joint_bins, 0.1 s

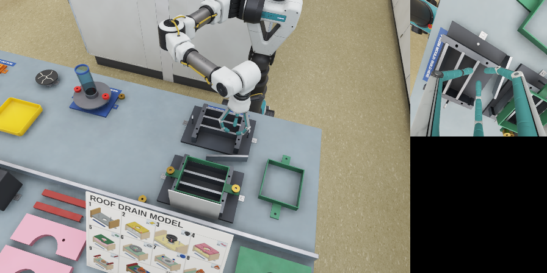R joints 102 27 -86 81 -86 97 -125, 587 -41 947, 0 0 -100, 100 -1 0, 32, tips 0 -23 199, 19 11 199, -20 11 200. Torso joints 267. Base. Camera 1268 -13 1861, -55 -11 -83, -27 96 5

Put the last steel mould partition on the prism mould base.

128 127 128 127 127 128 116 47 128 128 128 128 128 128 128 128 128 128 128 128 128
